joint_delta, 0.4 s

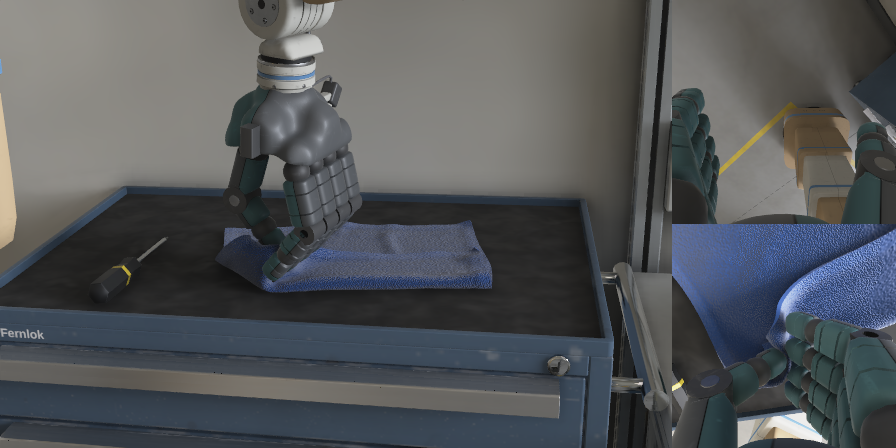R joints -34 84 114 71 -56 169, 268 -545 53, 10 0 -99, -88 -47 -9, 0, tips 0 -11 176, 43 12 181, 14 12 181, -14 12 181, -43 12 181. L joints 49 13 56 15 -104 97, 652 241 98, 0 0 -100, 0 -100 0, 156, tips 0 97 180, 43 -93 183, 14 -93 183, -14 -93 183, -43 -93 183. Torso joints 728. Camera -586 -41 407, 79 -53 -32, -57 -82 -3

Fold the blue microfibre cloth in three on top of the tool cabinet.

R500504501504501501500t500507496i500499499m500499499r500499499l500499499
